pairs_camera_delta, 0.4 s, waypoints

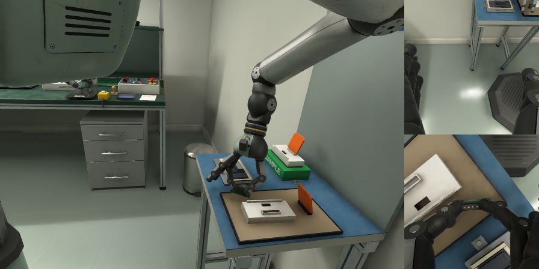R 107 144 620, -24 97 3, -90 -23 36, 18, tips 0 -19 144, 23 86 142, 0 16 146, -23 84 142. L -413 -191 780, 79 54 29, 7 40 -91, 126, tips 0 76 145, 23 -74 147, 0 -74 147, -23 -74 147. Base. Camera 425, 7 -92 -40

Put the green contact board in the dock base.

R: position x=+0 y=-31 z=+0 rotation rx=+12.7 ry=-7.5 rz=-4.9 grip=-15 thumb thumb_x=+0 thumb_y=+19 thumb_z=-8 index index_x=+0 index_y=-3 index_z=+2 middle middle_x=+0 middle_y=-28 middle_z=-14 ring ring_x=+0 ring_y=-4 ring_z=+2 | L: position x=+1 y=+0 z=-1 rotation rx=+0.1 ry=+0.0 rz=+0.0 | base forward=+0 left=+0 turn_left=+0.0
